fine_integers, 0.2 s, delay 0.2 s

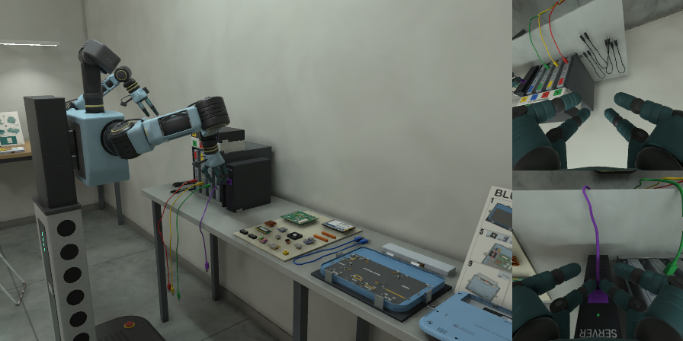R 464 -135 892, 22 -1 -98, 1 100 -1, 37, tips 19 -27 111, 19 26 111, -19 10 128, -19 -9 128. L 413 336 1136, 50 -18 -85, 34 94 0, 37, tips 19 26 111, 19 -26 111, -19 -19 131, -19 18 131. Base. Camera -383 -1441 1324, 60 76 -24, 78 -62 -1
46412,-13524,89213,65,29235,-113,3691,1856,-2663,11099,1857,2648,11081,-1857,967,12822,-1857,-903,12837,41250,33572,113635,4517,25511,-1316,3661,1857,2650,11118,1857,-2631,11092,-1857,-1854,13081,-1857,1800,13103,0,0,0

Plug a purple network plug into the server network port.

46643,-13530,89272,79,29199,-107,3681,1855,-2645,11130,1857,2672,11089,-1857,2164,12825,-1857,-2153,12840,41344,33577,113594,4516,25516,-1319,3653,1857,2679,11154,1857,-2618,11113,-1857,-1843,13086,-1857,1790,13108,19,2,3
